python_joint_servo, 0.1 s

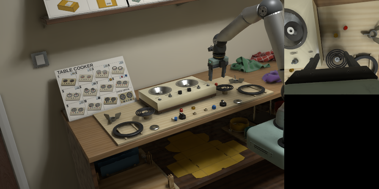R joints -12 16 -8 109 2 46 3, 527 42 111, 15 0 -99, 0 -100 -1, 82. Torso joints 461. Base. Camera -796 1089 690, 86 -36 -36, -43 -90 -11
arm.servo_j([-0.210, 0.275, -0.140, 1.907, 0.043, 0.812, 0.054])
arm.gripper.move(0.082)
torso.move(0.461)
base.move(0.000, 0.000, 0.000)

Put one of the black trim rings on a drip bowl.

arm.servo_j([-0.138, 0.223, -0.161, 1.982, 0.053, 0.832, -0.048])
